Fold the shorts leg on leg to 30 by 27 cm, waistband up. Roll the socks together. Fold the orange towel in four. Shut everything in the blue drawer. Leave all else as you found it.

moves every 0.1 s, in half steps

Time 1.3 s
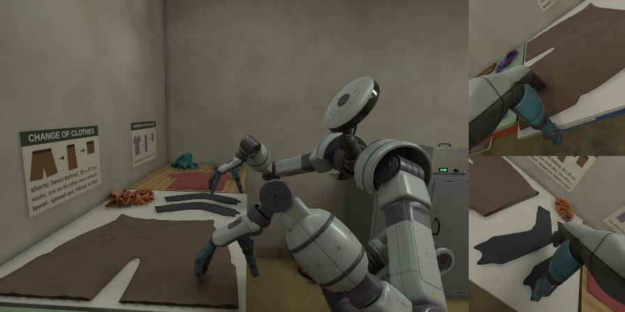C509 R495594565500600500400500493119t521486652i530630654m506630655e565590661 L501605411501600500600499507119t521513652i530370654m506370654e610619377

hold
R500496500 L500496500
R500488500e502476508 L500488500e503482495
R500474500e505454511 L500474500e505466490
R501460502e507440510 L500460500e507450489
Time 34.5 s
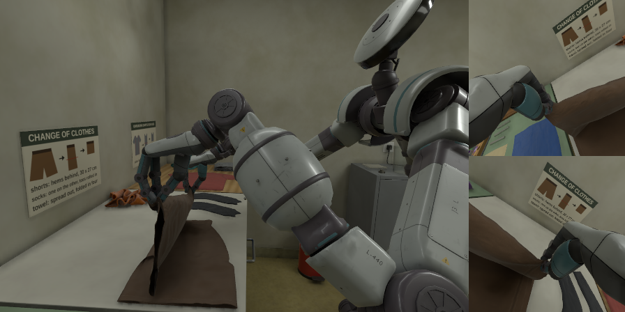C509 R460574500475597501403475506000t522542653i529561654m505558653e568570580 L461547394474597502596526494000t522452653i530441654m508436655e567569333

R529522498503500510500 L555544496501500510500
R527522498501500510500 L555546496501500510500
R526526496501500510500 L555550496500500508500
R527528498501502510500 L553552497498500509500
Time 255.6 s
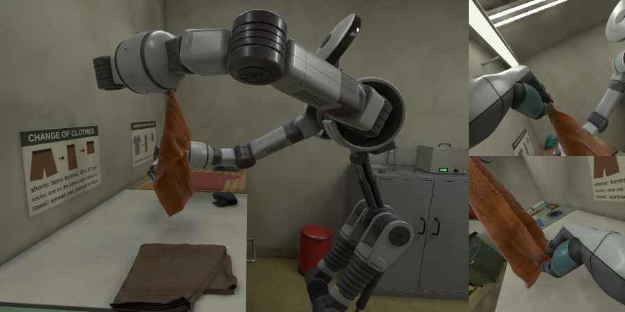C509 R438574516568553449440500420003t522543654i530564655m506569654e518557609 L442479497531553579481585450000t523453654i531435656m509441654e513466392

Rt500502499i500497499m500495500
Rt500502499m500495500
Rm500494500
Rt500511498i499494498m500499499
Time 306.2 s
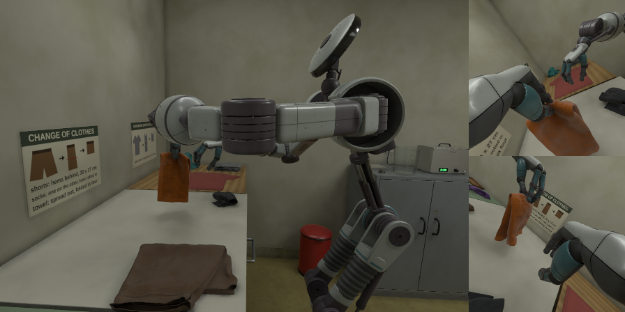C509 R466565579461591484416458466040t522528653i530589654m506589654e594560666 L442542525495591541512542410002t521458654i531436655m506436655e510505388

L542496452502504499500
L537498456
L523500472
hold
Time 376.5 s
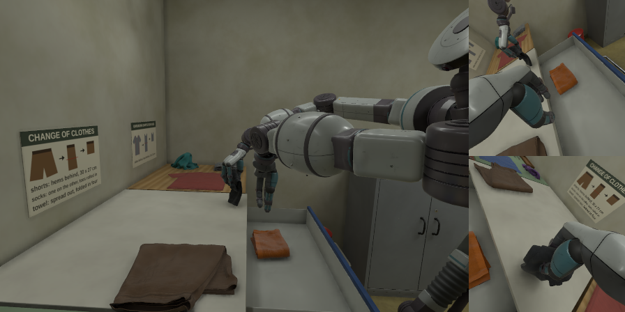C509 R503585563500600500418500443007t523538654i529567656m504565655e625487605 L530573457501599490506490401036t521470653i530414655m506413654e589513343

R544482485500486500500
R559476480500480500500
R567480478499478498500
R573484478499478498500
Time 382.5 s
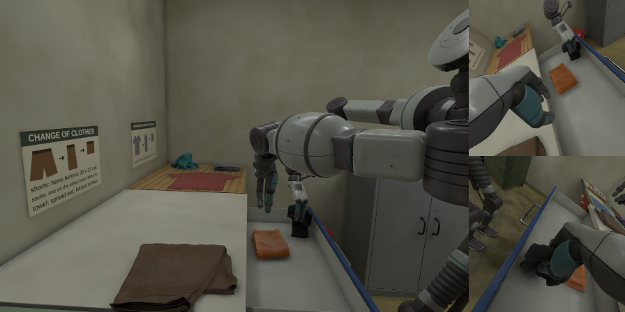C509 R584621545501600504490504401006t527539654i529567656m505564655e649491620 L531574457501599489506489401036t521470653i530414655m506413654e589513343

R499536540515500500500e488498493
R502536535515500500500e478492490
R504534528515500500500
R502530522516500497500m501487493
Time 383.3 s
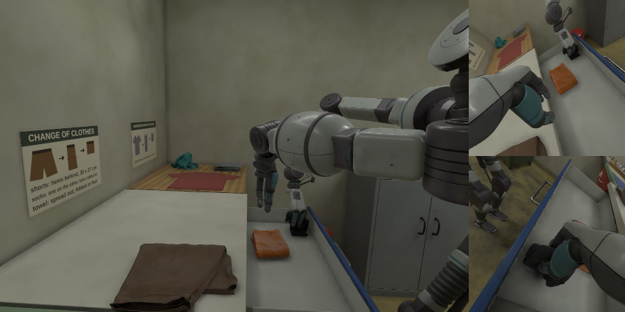C509 R584632555503597524490524403005t526538654i529567656m503562654e639487614 L531573458501599489506489401036t521470653i530414655m506413654e589513343

R499510498522500498500i499470486
R498508494522500498500t500544482e427452443
R500508492522500498500e427458438
R501508489522500498500m501487493e429468436
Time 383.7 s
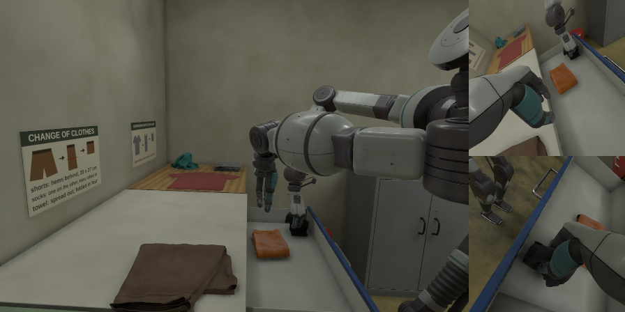C509 R584633554504593538490538408006t527538655i529566656m506562655e625478603 L530573457501599490506490401036t521470653i530414655m506413654e589512343

R501506489524498497500e433474436
R500506485524500497500e444482444
R494502481522500498500e455494455
R499506475522500498500e462508463
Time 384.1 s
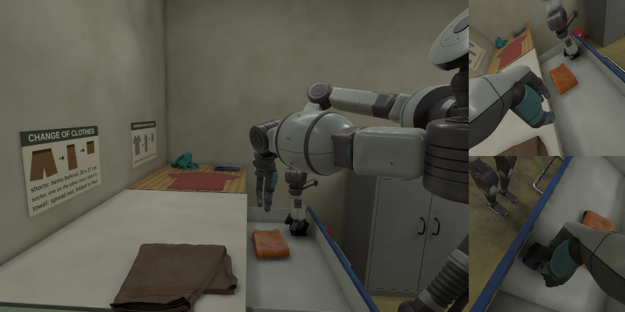C509 R584634552505586550491550414005t526537655i529566656m503561654e613475592 L530572457500599490506490401036t521470653i530414655m506413654e589512343

R501506477520500498500e472520475
R495498483515500500500e483510484
hold
R500500500
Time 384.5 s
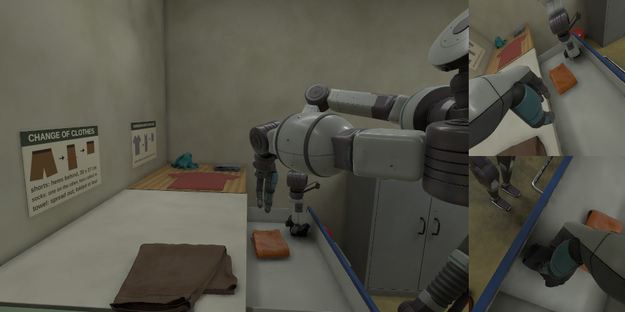C509 R584634549506581559492559420005t526538655i529566656m503561654e609478589 L530573457501599490506490401036t521470653i530414655m506413654e589513343

hold
hold
hold
hold
R500498500496500501500e513506515
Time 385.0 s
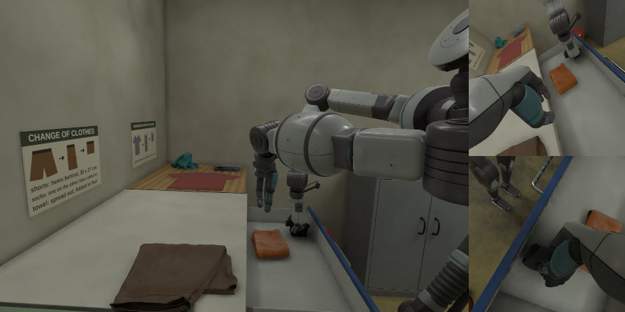C509 R584634549506581558492559420005t526538655i529566656m503561654e610477589 L530573457501599490506490401036t521470653i530414655m506413654e589513343

R499496498492500500500t498532489i499483493m503497497e526512530
R502496499488500502500t496500498i501517502m502522502
R502496499488500502500t495471500i501536501m501538502
R501498498488500502500t496463499i501537499m501538500
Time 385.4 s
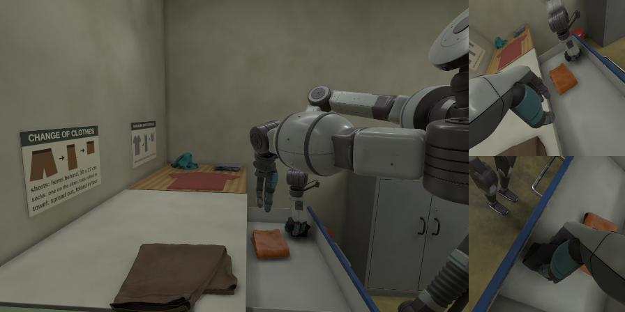C509 R584634549505585552491552415043t522526655i530589658m505589656e615479595 L531573458501599490506489401036t521470653i530414655m506413654e589513343

R497496497490498501500t498466498i500527496m502525498
R497496497490498501500t499487498i500516497m501517498
R499496496488500502500t500498499i500507499m500509499
R501496498488500502500m500505500
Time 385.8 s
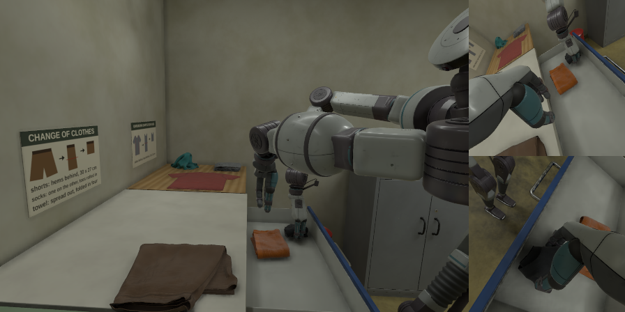C509 R583633547504589545491545411086t521504653i530611655m506611654e619480599 L530573457501599490506490401036t521470653i530414655m506413654e589513343

R502498499490500501500m500501500
R499498496492500500500
R498498494492500500500
R498496494490500501500
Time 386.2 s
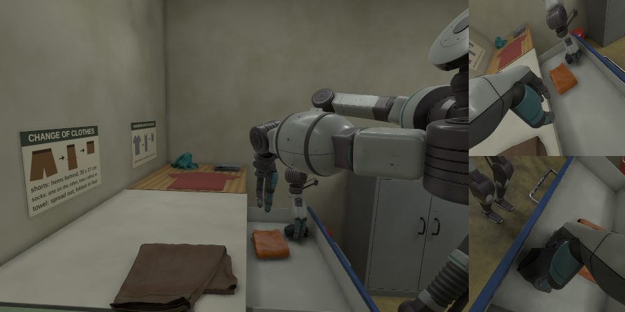C509 R583633547504592540492540409086t522505653i530611655m506611654e623482602 L530573457501599490506490401036t521470653i530414655m506413654e589513343

R501496496490500501500
R503498495492500500500
R500498494492500500500
R500496494490500501500
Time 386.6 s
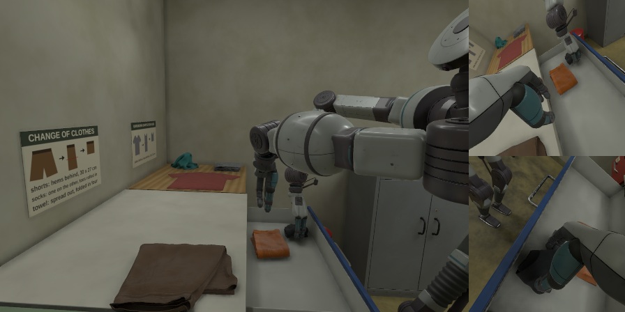C509 R583632545504594534491534406086t522505653i530611655m506611654e627484606 L531573457501599490506490401036t521470653i530414655m506413654e589513343

R500494494490500501500
R500490494490500503500
R500486492490500503500
R500482492490500501500
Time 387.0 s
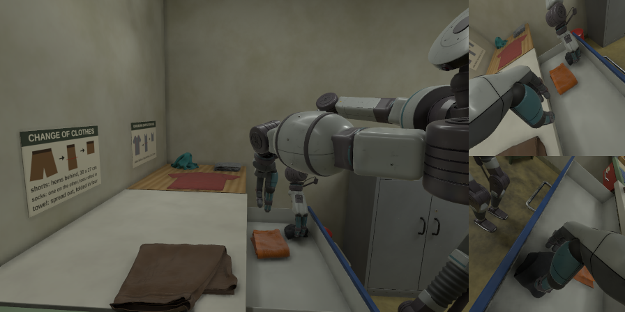C509 R583630544502596528491528405086t522505653i530611655m506611654e632487610 L530573457501599490506490401036t521470653i530414655m506413654e589513343

R499476490490500501500
R499472490490500501500
R501470489490500501500
R498468488492500500500
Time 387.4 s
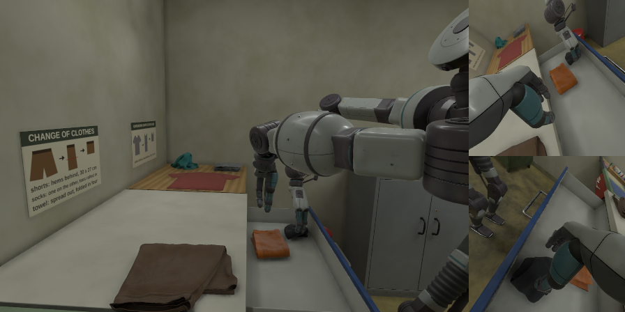C509 R583624541502598521491521403086t522505653i530611655m506611654e638488613 L530573457501599490506490401036t521470653i530414655m506413654e589513343

R498466488492500500500
R494460487492498500500
R495458489489498499500
R493454490489498499500
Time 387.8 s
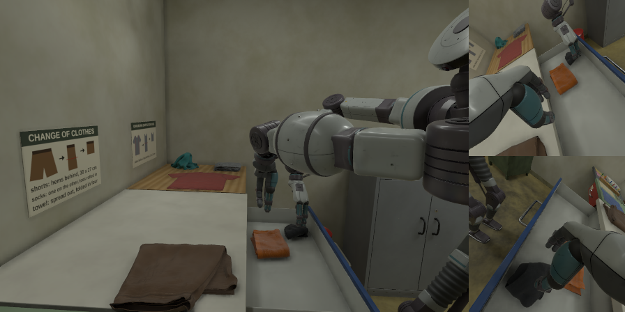C509 R582616538501599515492515401086t522505653i530611655m506611654e643487616 L530573457501599490506490401036t521470653i530414655m506413654e589513343

R493452490492500500500
R492448488492500500500
R492448486492500500500
R493466492
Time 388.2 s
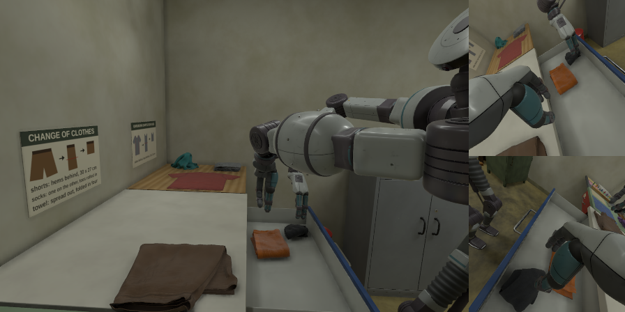C509 R581607536501600510492510401086t522505653i530611655m506611654e648486619 L531573457501599490506490401036t521470653i530414655m506413654e589513343

R497486497
hold
hold
hold
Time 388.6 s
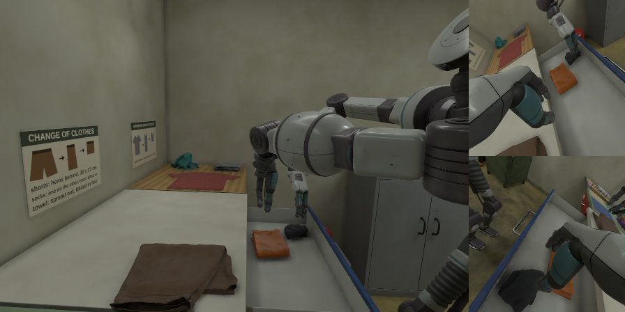C509 R580605536501600509492509401086t522505653i530611655m506611654e648486619 L530573457501599490506490401036t521470653i530414655m506413654e589513343

R493510512500504500500t500497500i500503500m500503500
R488520524502508499500t500494500i500506500m500506500
R486526531504510499500t500491500i500509500m500509500
R486528529504510501500t500489500i500511500m500511500
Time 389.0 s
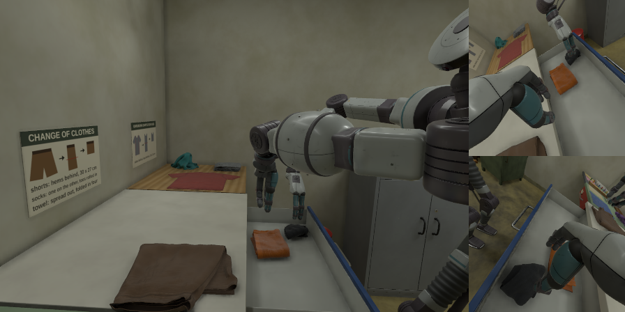C509 R578609540502599510487511401101t521497653i530619655m506618654e648487619 L531573457501599490506490401036t521470653i530414655m506413654e589513343

R487528525502512501500t500489500i500511500m500511500
R491528519502512499500t500491499i500508499m500510500
R494528514504512499500i500505499
R497532509506510500500
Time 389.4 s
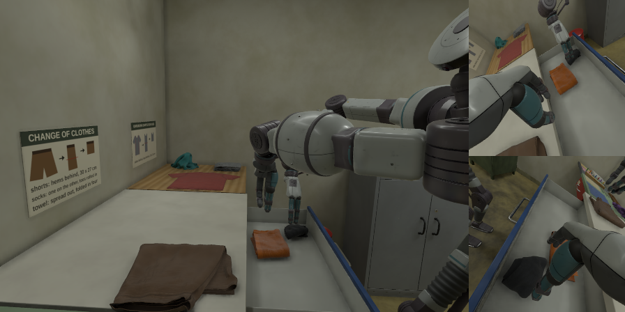C509 R577614544503599512480512403119t521487652i530628654m506629655e647488618 L531573457501599490506489401036t521470653i530414655m506413654e589513343

R497536505506506500500
R499536502508502500500
R500538500510500497500
R500538500510500497500
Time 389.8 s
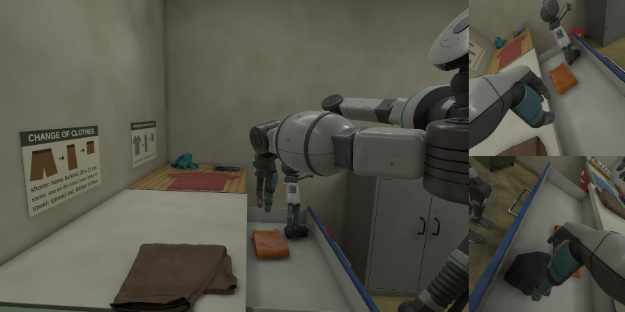C509 R577623545505598518477518404119t521487652i530630653m506630655e641488615 L531573457501599489506489401036t521470653i530414655m506413654e589513343

R498538501510500499500
R500536500510500499500
R500530500e467496479
R502526501e480504487
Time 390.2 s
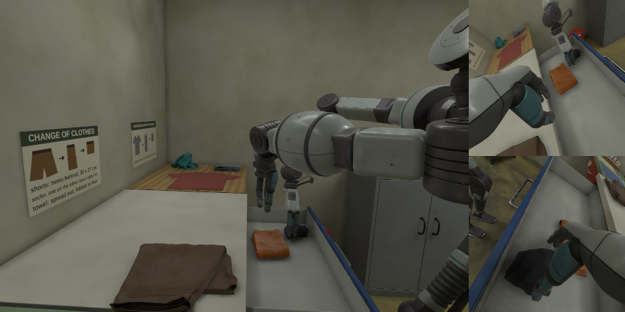C509 R577630545506597523477524405119t521487652i530630653m506630655e633488611 L530573457501599489506489401036t521470653i530414655m506413654e589513343

R502522506e493510496
R502520508e501516502
R503514516496500501500e519520513
R507510523492500502500
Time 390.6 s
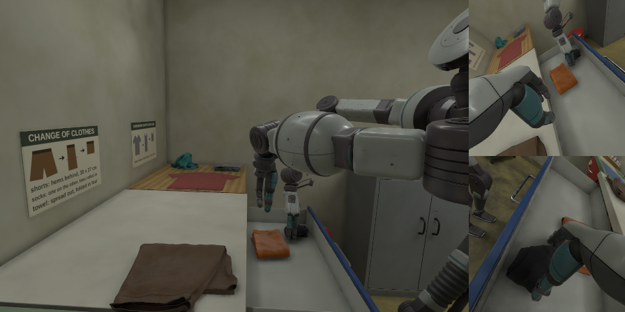C509 R577633547505598521477522405119t521487652i530630653m506630655e633490611 L530573457501599490506490401036t521470653i530414655m506413654e589513343

R507508529490500503500
R506506527490500503500e538524522
R506508519488500503500e532526517
R500508508485500505500e532526517
